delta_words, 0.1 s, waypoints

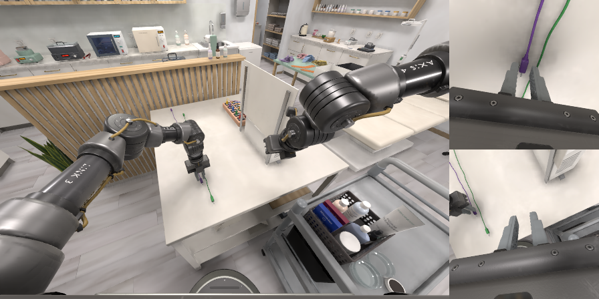R 171 380 374, -7 85 53, 99 0 14, 21. L -125 657 449, 6 99 -13, 91 0 40, 21. Base. Head 0 45. Camera 690, 0 71 71, 100 0 0

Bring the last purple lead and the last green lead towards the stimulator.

R right 0 L right 1 down 12 near 2 ccw 1 B500500500 E501500
